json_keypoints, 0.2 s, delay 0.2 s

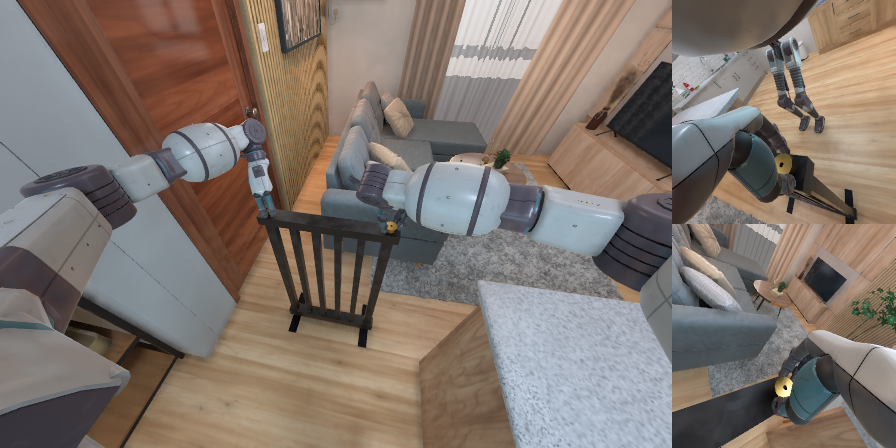R 738 32 911, 0 0 -100, 79 -62 0, 32, tips 22 33 153, 30 86 155, 5 83 154. L 669 477 909, -1 0 -100, 71 70 -1, 31, tips 20 -32 153, 31 -83 154, 5 -83 154. Base. Head 20 46. Camera 185 28 1458, 65 24 -72, 34 -94 0
{"right": {"points": [737.9, 32.5, 1030.7, 717.7, 48.1, 910.6, 758.4, 16.0, 910.8], "thumb": [22.1, 32.7, 153.0], "index": [30.2, 86.2, 154.6], "middle": [5.0, 83.5, 154.1]}, "left": {"points": [669.6, 477.0, 1029.3, 686.9, 494.7, 909.1, 650.4, 458.5, 909.5], "thumb": [20.5, -31.5, 152.8], "index": [30.7, -83.1, 154.2], "middle": [5.4, -83.4, 154.2]}, "base": [0.0, 0.0, 0.000], "head": [0.350, 0.803]}

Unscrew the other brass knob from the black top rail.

{"right": {"points": [735.5, 32.3, 1030.6, 717.0, 30.1, 910.7, 753.4, 35.7, 910.6], "thumb": [25.7, 69.7, 139.8], "index": [29.3, 59.5, 146.4], "middle": [5.9, 70.7, 149.7]}, "left": {"points": [668.9, 476.0, 1029.3, 668.0, 493.5, 909.1, 668.2, 456.7, 909.4], "thumb": [25.8, -69.2, 139.7], "index": [29.4, -58.8, 146.2], "middle": [6.2, -70.0, 149.1]}, "base": [0.0, -0.1, 0.000]}
